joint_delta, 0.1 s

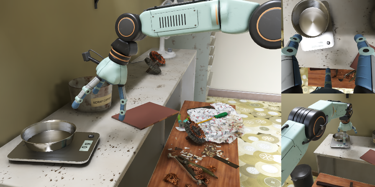R joints -45 49 42 -1 56 108, 517 558 134, 22 37 -90, 45 -86 -24, 142, tips 0 -82 147, 71 41 147, -71 41 147. Torso joints 159. Camera -281 715 439, 89 -33 -32, -35 -94 0

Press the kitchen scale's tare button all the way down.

done
